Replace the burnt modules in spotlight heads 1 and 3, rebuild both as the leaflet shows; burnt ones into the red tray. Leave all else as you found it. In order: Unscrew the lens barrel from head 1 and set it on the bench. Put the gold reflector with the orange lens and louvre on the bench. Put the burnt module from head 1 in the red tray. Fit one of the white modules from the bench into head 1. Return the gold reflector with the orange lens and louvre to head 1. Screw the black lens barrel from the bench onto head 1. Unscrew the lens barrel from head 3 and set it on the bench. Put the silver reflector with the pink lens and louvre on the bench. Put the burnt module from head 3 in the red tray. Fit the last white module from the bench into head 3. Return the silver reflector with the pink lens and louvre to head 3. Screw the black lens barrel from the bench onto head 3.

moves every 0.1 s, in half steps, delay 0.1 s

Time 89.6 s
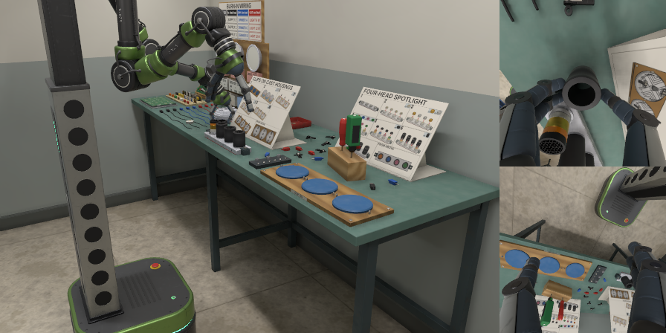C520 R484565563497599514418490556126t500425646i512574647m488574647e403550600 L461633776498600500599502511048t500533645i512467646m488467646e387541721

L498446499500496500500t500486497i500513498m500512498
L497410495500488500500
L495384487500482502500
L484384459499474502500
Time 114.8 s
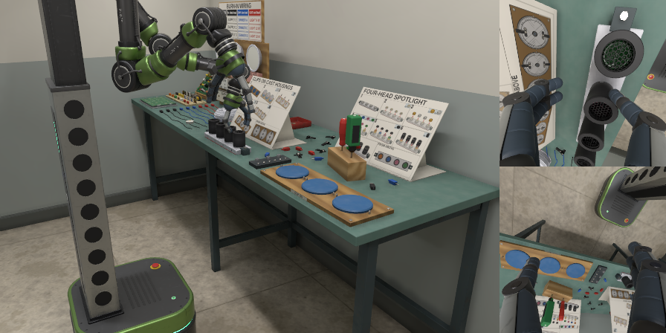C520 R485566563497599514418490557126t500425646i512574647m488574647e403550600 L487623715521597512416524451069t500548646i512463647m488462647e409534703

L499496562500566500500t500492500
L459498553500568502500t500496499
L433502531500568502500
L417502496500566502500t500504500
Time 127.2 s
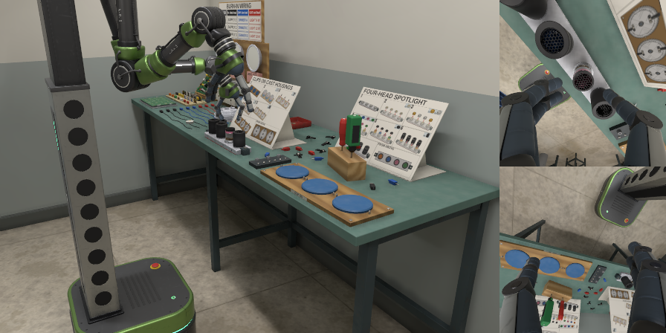C520 R484566563497599514418490556126t500425646i512574647m488574647e403550600 L475614718499600500598501482060t500539645i512462646m488462646e375548699

L498566500
L498562500
L498556500
L498542500
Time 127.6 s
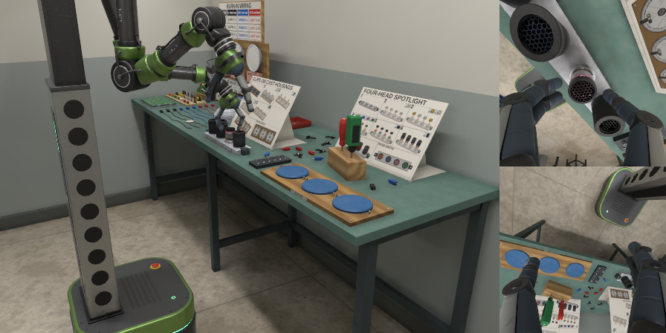C520 R484566563497599514418490556126t500425646i512574647m488574647e403550600 L475625717499600500598501481060t500539645i512462646m488462646e377548699

hold
hold
L498502500
hold
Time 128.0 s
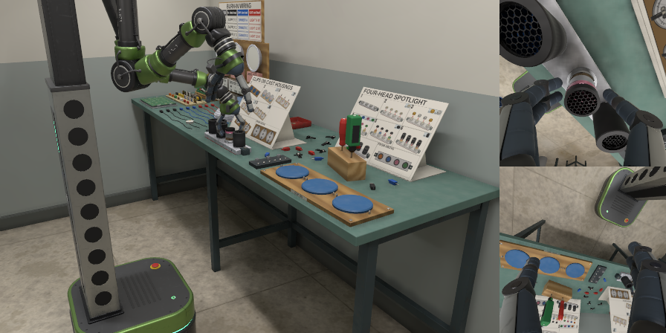C520 R484566563497599514418490556126t500425646i512574647m488574647e403550600 L475632717499600500598500481060t500539645i512462646m488462646e379547700

hold
Lt500496500i500504500m500504500
Lt500488500i500512500m500512500
Li500512500m500512500
Li500507500m500507500
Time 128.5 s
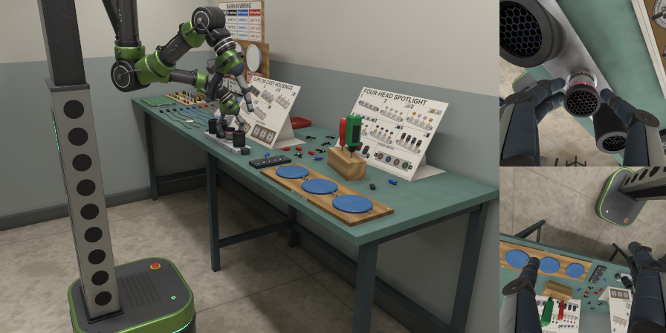C520 R484566563497599514418490556126t500425646i512574647m488574647e403550600 L475632717500600500598500482046t500532645i512469647m488469647e379547700

hold
Lt500494499i500505499m500504499
L498494499
L498474499t500496499
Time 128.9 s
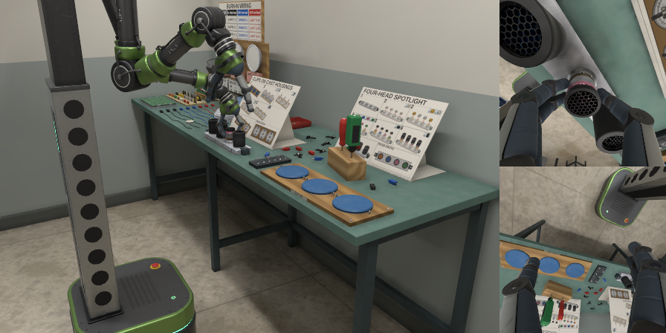C520 R484566563497599514418490556126t500425646i512574647m488574647e403550600 L475632717500600500598500482037t500527645i512473647m488474646e379547700

L497448497500502500500t500495499i500506499m500504499
L502428483500504500500
L510422465500506500500
L521440435500508502500
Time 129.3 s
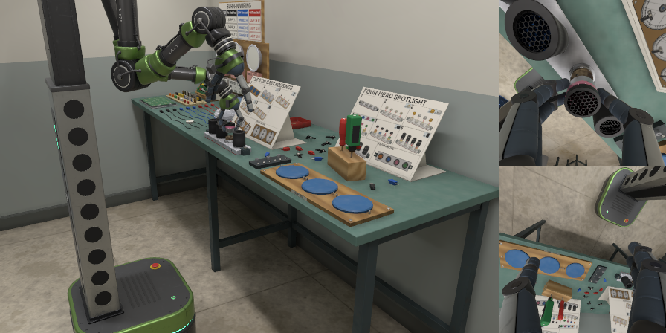C520 R484566563497599514418490556126t500425646i512574647m488574647e403550600 L475624716500600500598500480036t500527645i512473647m488474646e377548699

L532466412500508502500
L537486396500508502500
L541496389500508500500
L538498386500508500500
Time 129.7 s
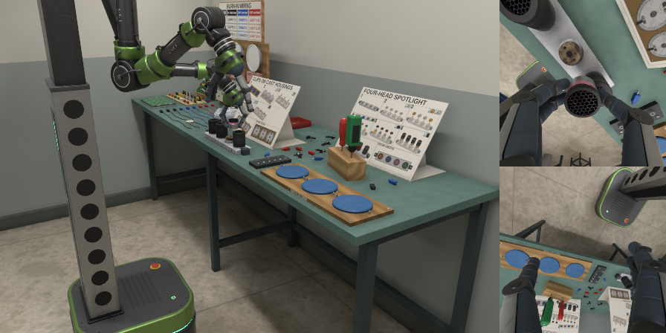C520 R484566563497599514418490557126t500425646i512574647m488574647e403550600 L480618702499600500597501476036t500527645i512473647m488474646e378547697

L538500386500508500500
L537506388500508500500t500494498i500507498m500504499
L536518394500508500500t500493498m500505499
L527548415498508500500t500492498i500508498
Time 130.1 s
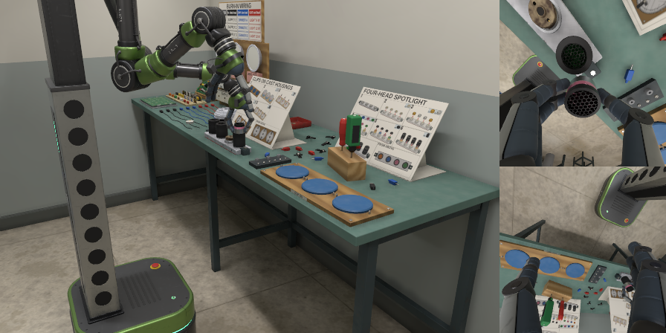C520 R484566563497599514418490556126t500425646i512574647m488574647e403550600 L486619686498600501596502472036t500527645i512473647m488474646e385546693

L520576438498508500500m500506499
L510600467498508500500
L504606485500508500500m500505499
L499594496
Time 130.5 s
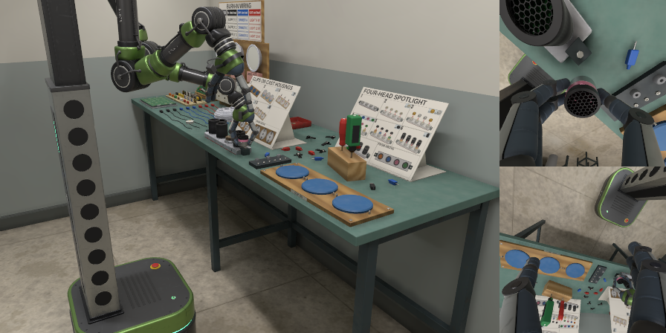C520 R484566563497599514418490556126t500425646i512574647m488574647e403550600 L490631674497600501594503467035t500527645i512473646m488475646e395542690

L496574501
L496546501
L497522503500500498500
hold
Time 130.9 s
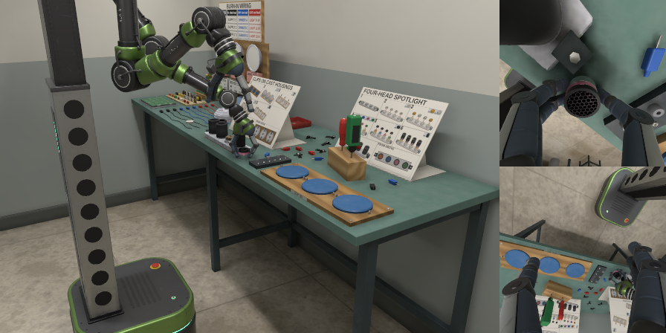C520 R484566563497599514418490556126t500425646i512574647m488574647e403550600 L491643674497600501594503466035t500527645i512473646m488475646e405537688

Lt500494499
Lt500493498
hold
Lt500496499i500504499m500503499
Lt500500501i500501500m500501500
Lt500502500i500499500m500499500
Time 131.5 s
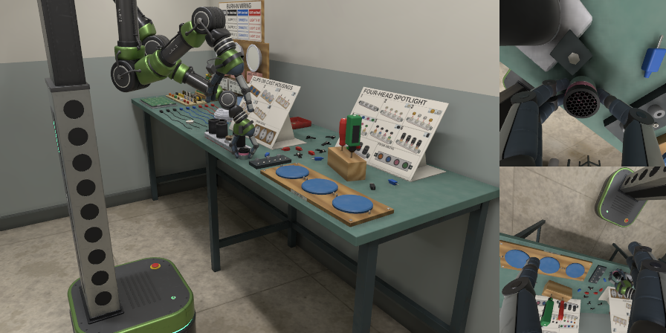C520 R484566563497599514418490556126t500425646i512574647m488574647e403550600 L491644674498600501594502466035t500526645i512473646m488475646e406536688

Lt500503500i500497500m500497500
Lt500504500i500496500m500496500
L496500501t500508500i500493500m500493500
Lt500510501i500495500m500494500
Lt500511501
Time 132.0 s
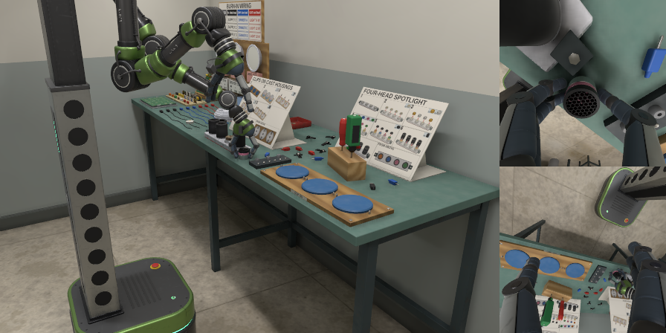C520 R484566563497599514418490556126t500425646i512574647m488574647e403550600 L491644674498600501594502466045t500530644i512467647m488469646e406536688

Lt500509501
Lt500508501
L498488500m500499500
L498468500
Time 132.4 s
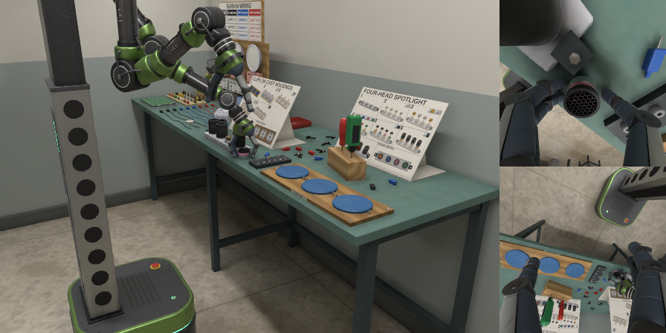C520 R484566563497599514418490556126t500425646i512574647m488574647e403550600 L490643674498600501594502466054t500537645i512465646m488466646e405537688

L498442500t500501500
L496416501t500496500
L491398506
L490384517
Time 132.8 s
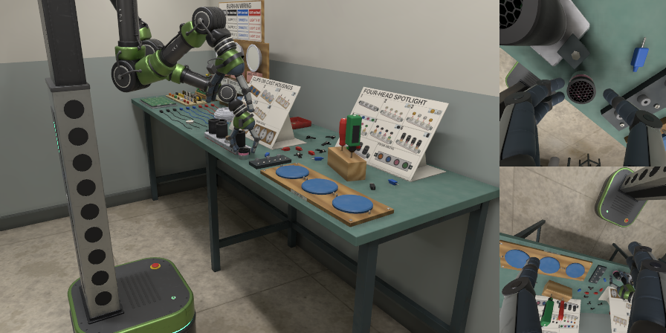C520 R484566563497599514418490556126t500425646i512574647m488574647e403550600 L491635674498600501594502466056t500539646i512465646m488465646e399540689

L481396542t500498500
L471426575500500500500
L460462605
L454484622
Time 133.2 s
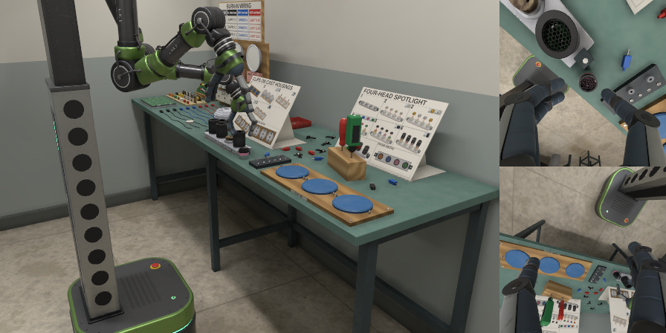C520 R484566563497599514418490556126t500425646i512574647m488574647e403550600 L488620681499600501594502466054t500536646i512465646m488465646e389544692

L451494629500498498500
L451498629
L453504627
L453516620
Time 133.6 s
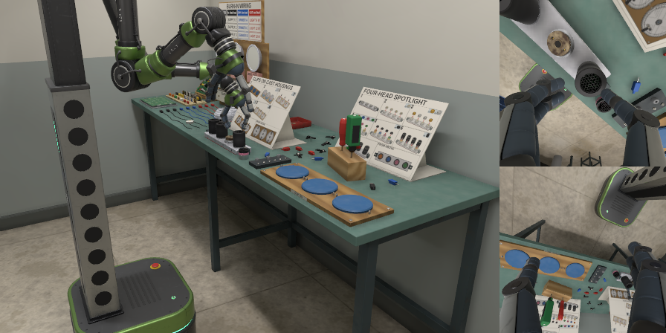C520 R484566563497599514418490556126t500425646i512574647m488574647e403550600 L482618699499600500594501466054t500536646i512465646m488465646e381547696

L462540600500500500500
L472574564
L485588532
L493582512
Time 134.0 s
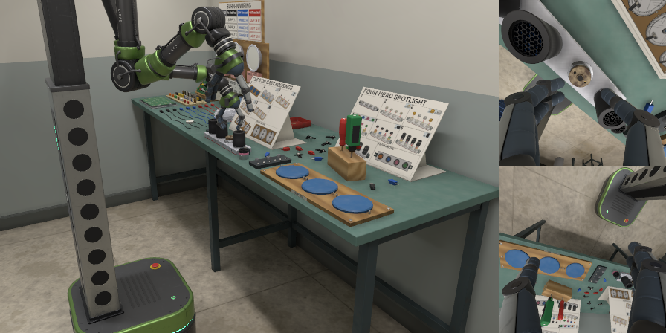C520 R484565563497599514418490557126t500425646i512574647m488574647e403550600 L475626716499600500594500466054t500536646i512465646m488465646e378547700

L497558503
hold
hold
hold
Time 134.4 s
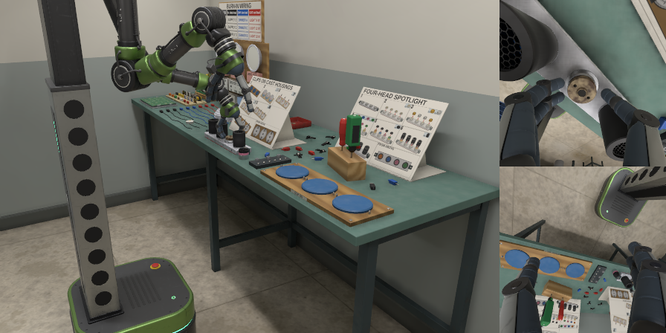C520 R484566563497599514418490556126t500425646i512574647m488574647e403550600 L475635717499600500594501466054t500536646i512465646m488465646e381547701

hold
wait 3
L500500500
hold
hold
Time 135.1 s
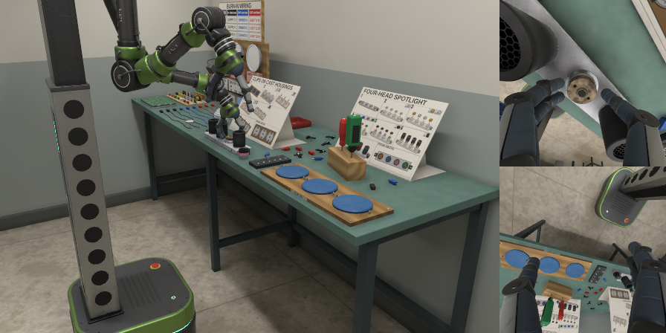C520 R484566563497599514418490556126t500425646i512574647m488574647e403550600 L475635717499600500594501466054t500536646i512465646m488465646e381547701

hold
Lt500496500i500504500m500504500
Lt500488500i500512500m500512500
Lt500494500i500504500m500504500
Lt500496499i500503500m500503500
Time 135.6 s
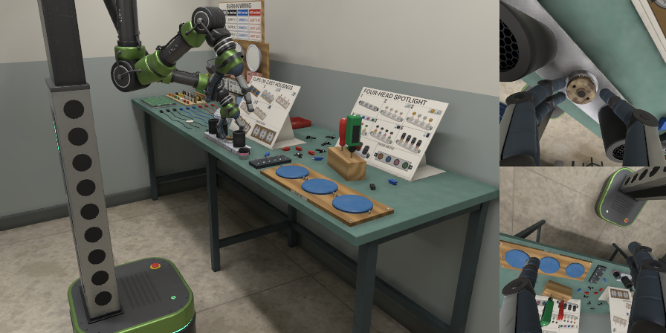C520 R484566563497599514418490556126t500425646i512574647m488574647e403550600 L475635717499600500594501466045t500532646i512469647m488469646e382546701

Lt500494498i500505499m500504499
Lt500492498i500507499m500507499
L498496500t500492498i500508498m500507499
L498478500500508500500
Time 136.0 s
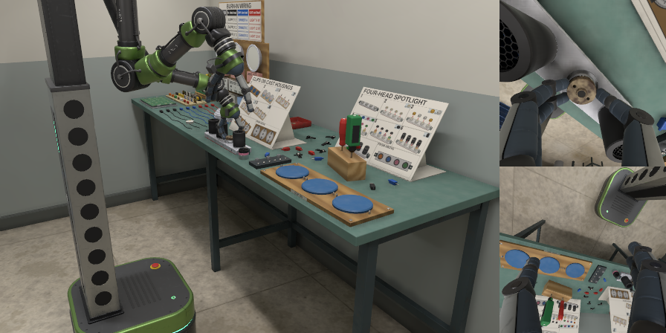C520 R484566563497599514418490556126t500425646i512574647m488574647e403550600 L475635717499600500594501466037t500527645i512472647m488473646e382546701

L498460500500520500500t500492498i500508498m500506499
L500456500500548500500
L498466500500574500500
L500476500503594503500t500491498m500506498
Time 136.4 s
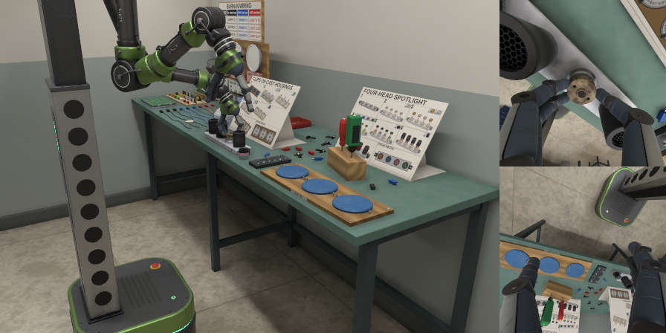C520 R484566563497599514418490556126t500425646i512574647m488574647e403550600 L475631717499600500591501458035t500526645i512473646m488474646e381547701

L500480500508602506500t500490497i500509498m500507498
L501480498514604509500
L499482496521604511500t500490498
L499482494530602511500t500491498
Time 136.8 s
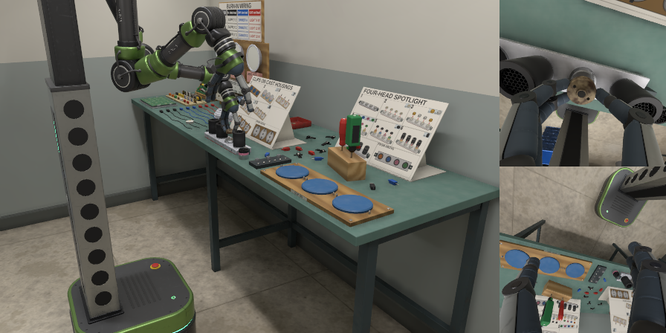C520 R484566563497599514418490557126t500425646i512574647m488574647e403550600 L475628717498600505556505418035t500526644i512473646m488474646e388544704

L497484495535600510500
L495482495540598505500
L495484495543596500500
L493484498541596492500
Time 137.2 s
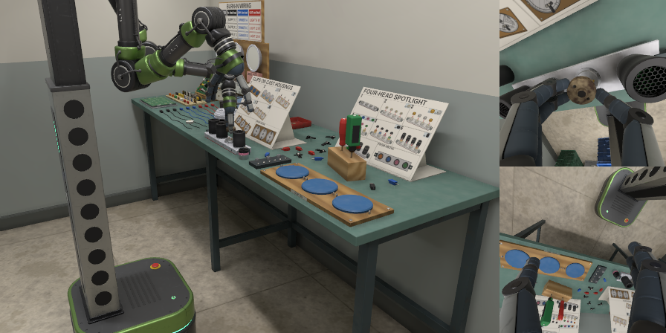C520 R484566563497599514418490556126t500425646i512574647m488574647e403550600 L475625717501597524503524403035t500526645i512473646m488474646e393543702

L493486498538598489500
L492484500532600486500
L492484500526602488500
L492484502516604490500
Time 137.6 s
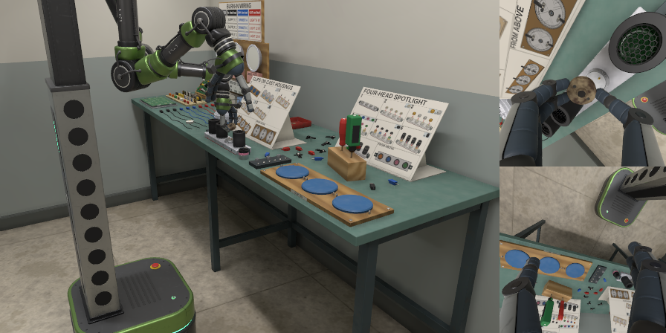C520 R484566563497599514418490556126t500425646i512574647m488574647e403550600 L475623717524589538456545422035t500526645i512473646m488474646e386545698

L493482504510606491500
L494478510505606495500
L492468516503606497500
L483448531502606500500
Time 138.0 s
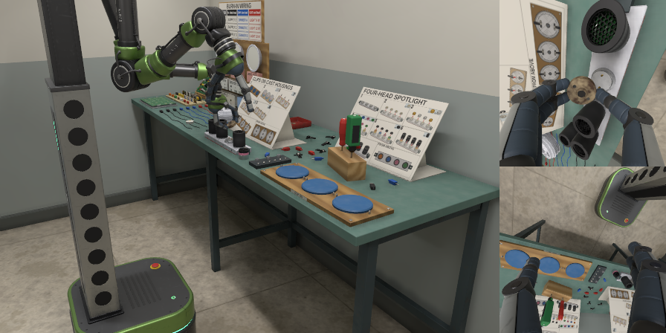C520 R484566563497599514418490556126t500425646i512574647m488574647e403550600 L475620717545585527427552456035t500526645i512473646m488474646e378548697

L475424549500606500500
L469404565501602506500
L465392574505600513500
L463384577511598522500
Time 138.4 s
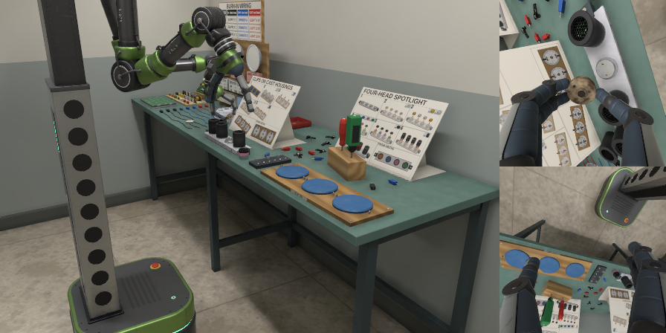C520 R484566563497599514418490556126t500425646i512574647m488574647e403550600 L472610723553585494416553510035t500526645i512473646m488474646e375548699

L466382578518598531500
L467380576525596535500
L467380576533594535500
L466380572537594532500
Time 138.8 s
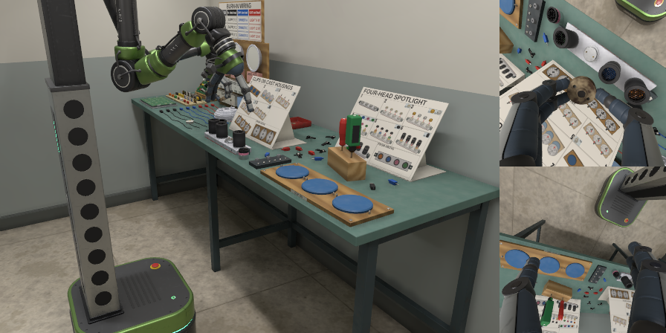C520 R484565563497599514418490557126t500425646i512574647m488574647e403550600 L466592735532592477428539557035t500526645i512473646m488474646e382546705

L466382572540594527500
L466384570538594522500
L465390568536590514500
L469408557529576509500
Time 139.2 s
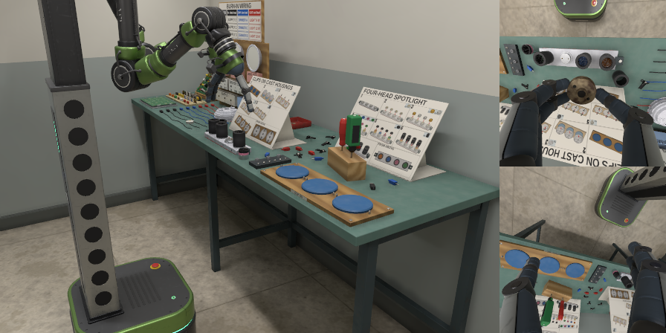C520 R484566563497599514418490556126t500425646i512574647m488574647e403550600 L461573747507599487463515592035t500526645i512473646m488474646e388544707

L475430543522558505500
L484458527513534503500
hold
hold
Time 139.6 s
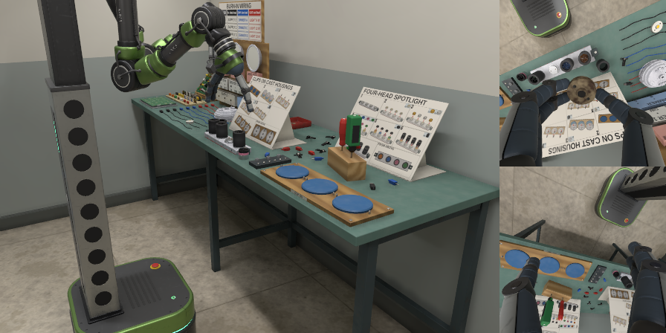C520 R484565563497599514418490556126t500425646i512574647m488574647e403550600 L456560755500600499498501600035t500526645i512473646m488474646e386544707

hold
hold
hold
L498498499 B503499500
B509498500
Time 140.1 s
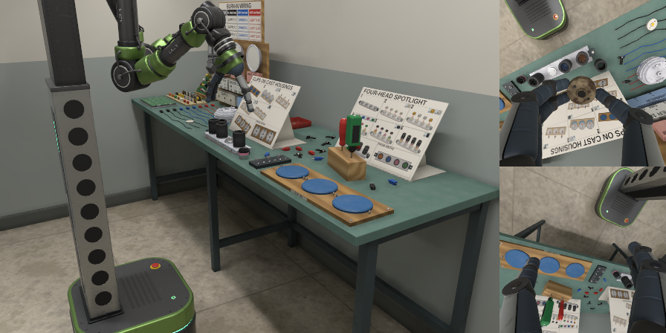C520 R484566563497599514418490556126t500425646i512574647m488574647e403550600 L456560756500600500500500600035t500526645i512473646m488474646e386544707

B517497500
B524495501
B530494501
B536492501
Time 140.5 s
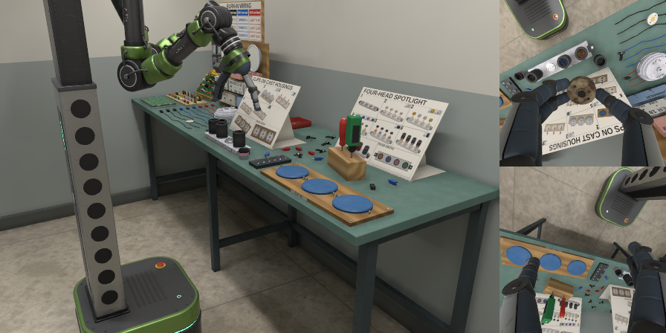C520 R490565565498599514418490556126t500425646i512574647m488574647e409550602 L462559758501600500500500600035t500526645i512473646m488474646e392544709

B541492501
B546490501
B551490501
B555488502
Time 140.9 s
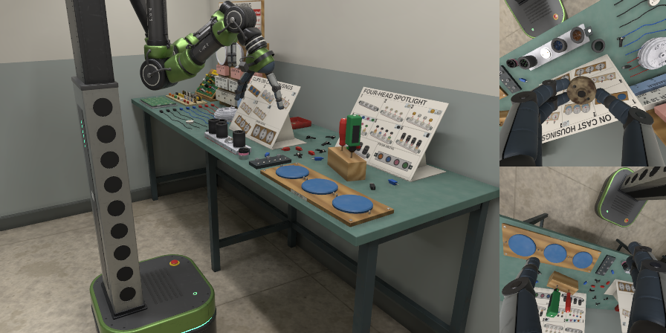C520 R508565571497599514418490556126t500425646i512574647m488574647e425550606 L480560763500600500500500600035t500526645i512473646m488474646e408544714

B558488502
B560487502
B563488501
B563487502
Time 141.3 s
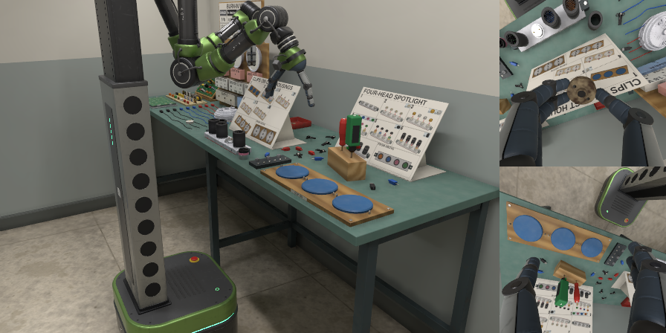C520 R532566579497599514418490556126t500425646i512574647m488574647e448550613 L503560771500600500499500600035t500526645i512473646m488474646e430544721

B563487502
B562487502
B561488501
B559488501
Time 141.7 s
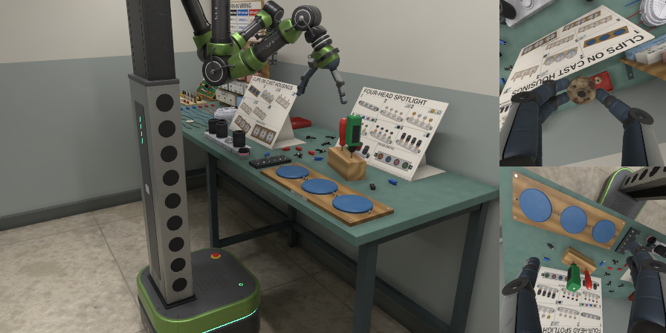C520 R558566587497599514417490555126t500425646i512574647m488574647e473550621 L527560779500600500499500600035t500526645i512473646m488474646e455544728

B556488502
B552489502
B547490501
B542492501
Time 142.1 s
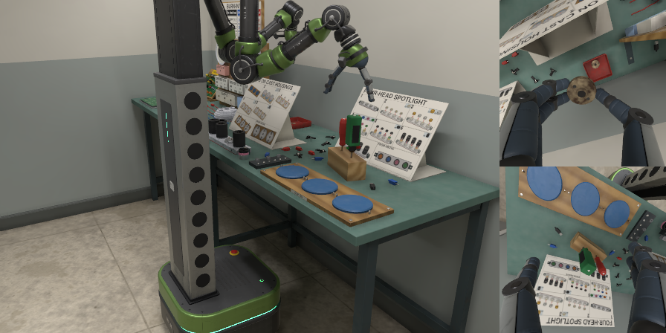C520 R580566594497599514417490555126t500425646i512574647m488574647e496550629 L549560786500600500498500600035t500526645i512473646m488474646e477544735

B536493501
B530494501
B524495500
B518496500
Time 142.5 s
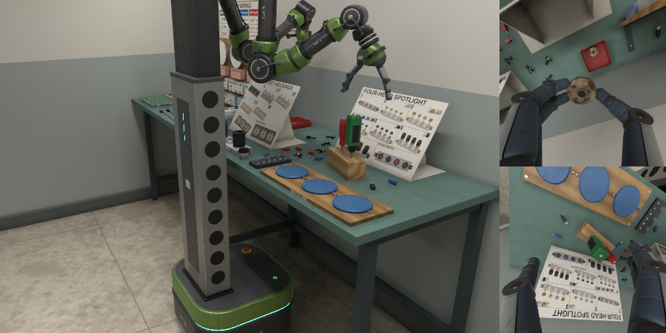C520 R594566599497599514417490555126t500425646i512574647m488574647e511550634 L562560791500600500498500600035t500526645i512473646m488474646e492545740

B511498500
hold
hold
hold
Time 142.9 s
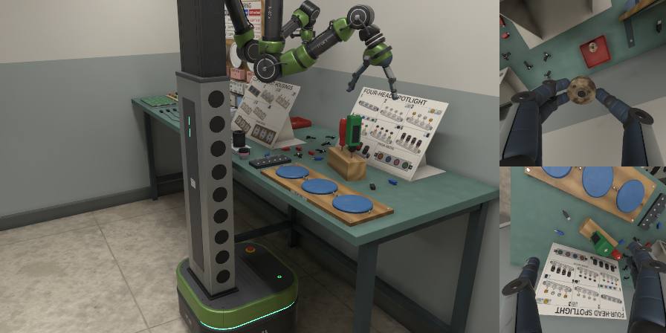C520 R598566600497599514417490555126t500425646i512574647m488574647e516550635 L566560792500600500498500600035t500526645i512473646m488474646e497545742

hold
hold
hold
L499524506500496500500
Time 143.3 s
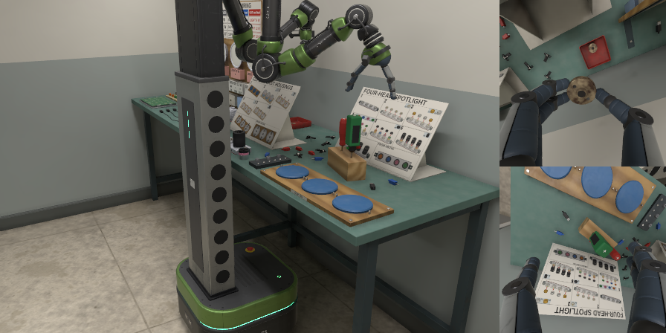C520 R597565600497599514417490555126t500425646i512574647m488574647e516550635 L566560792500600500498500600035t500526645i512473646m488474646e497544742

L495548512500494500500
L489584521500488500500
L486606528500486500500
L486624534500484500500
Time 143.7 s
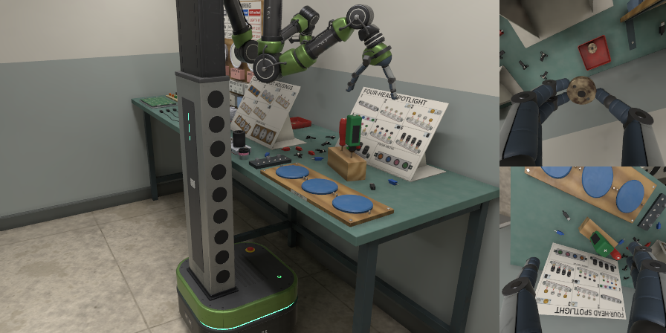C520 R598566600497599514417490555126t500425646i512574647m488574647e516550635 L566568794500600500494500600035t500526645i512473646m488474646e495545742

L488632536500482500500
L488636536500482500500
L488636536502482500500
L486636536502482500500
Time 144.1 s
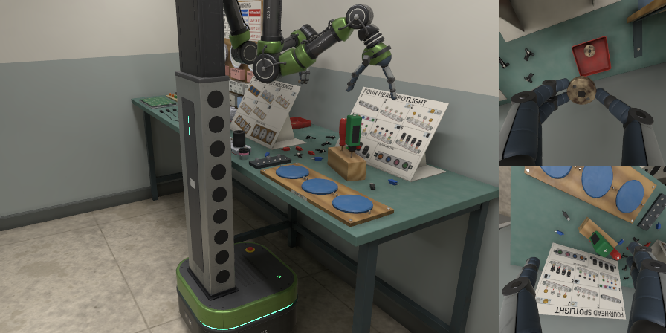C520 R598565600497599514417490555126t500425646i512574647m488574647e516550635 L564586799499600499486501599035t500526645i512473646m488474646e492546741

L486634536502482500500
L488630534501482498500
L489622531501484498500
L492602527501486498500
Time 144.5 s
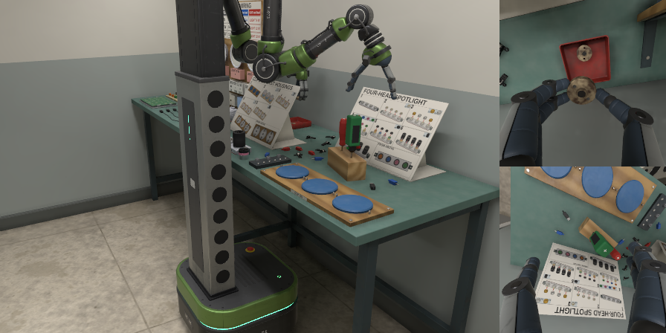C520 R598565600497599514417490555126t500425646i512574647m488574647e516550635 L562611806499600500475500597035t500526645i512473646m488474646e493545744

L492576518500490500500
L495544512
hold
hold
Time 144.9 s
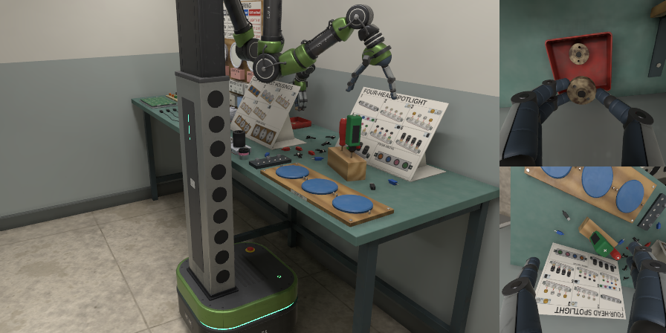C520 R598566600497599514417490555126t500425646i512574647m488574647e516550635 L561623809499600499470500595035t500526645i512473646m488474646e497543747

hold
hold
hold
hold
L500518500501500498500
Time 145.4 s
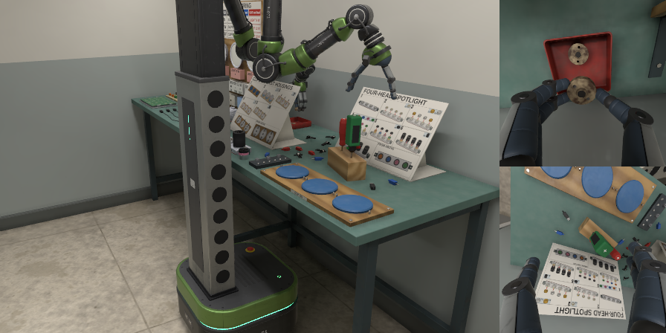C520 R598565600497599514417490555126t500425646i512574647m488574647e516550635 L561624809500600500470500595035t500526645i512473646m488474646e497543747

L500538500
L500562498
L500574498
L498574499500498500500
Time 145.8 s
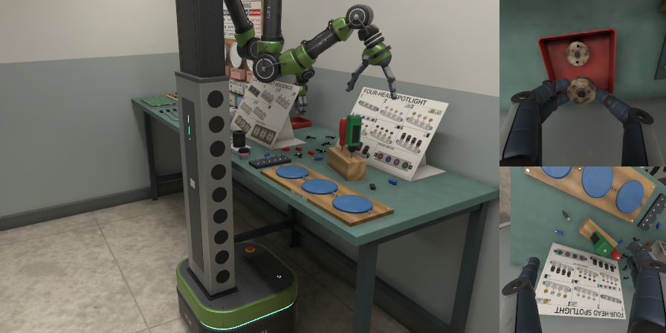C520 R598565600497599514417490555126t500425646i512574647m488574647e516550635 L562630809500600500469500595035t500526645i512473646m488474646e499543748

L498562500
L498550499
L498538499
L498524499
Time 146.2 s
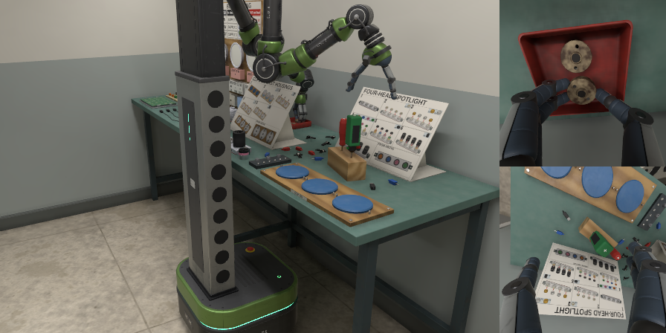C520 R598566600497599514417490555126t500425646i512574647m488574647e516550635 L562640809500600500469500595035t500526645i512473646m488474646e505539752

L498512499
hold
hold
hold
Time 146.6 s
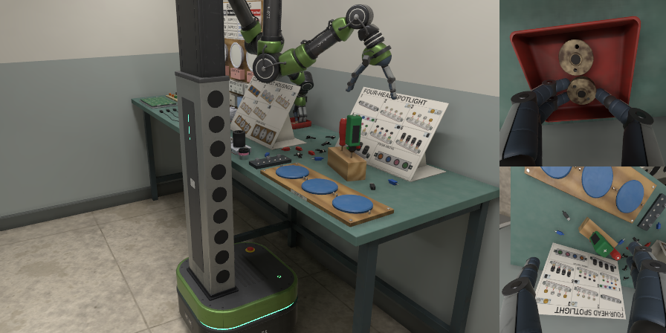C520 R597565600497599514417490555126t500425646i512574647m488574647e516550635 L562643809500600500469500595035t500526645i512473646m488474646e507538754

hold
Lt500495499i500504499m500504499
Lt500501500i500501500m500501500
Lt500502500i500499500m500498500
Lt500503500i500497500m500497500
Lt500503500i500495500m500496500
Lt500505500i500494500m500494500
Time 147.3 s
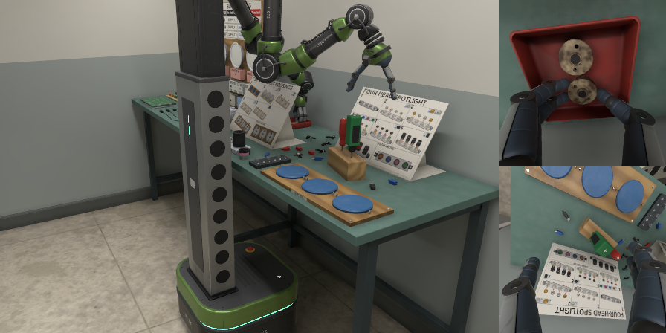C520 R598566600497599514417490555126t500425646i512574647m488574647e516550635 L562643809500600500469500595039t500529645i512473646m488473646e507538754

Lt500505501i500494501m500494501
Lt500505501i500494501m500494501
Lt500504501m500495501
Lt500504500m500496500
